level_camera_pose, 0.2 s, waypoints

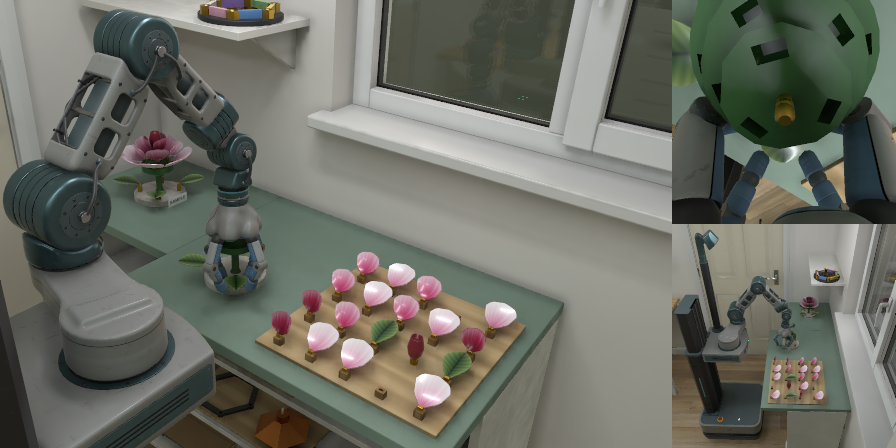R -169 717 1112, 2 99 -14, 81 -10 -58, 55, tips 0 -37 157, 38 0 158, 0 37 158, -37 0 157. Base. Camera 771, 2 47 88, 100 -4 0
R458679528502599486581490442055t500500500i500500500m500500500r500500500 B500500500

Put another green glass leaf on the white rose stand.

R458677528502599486581490442055
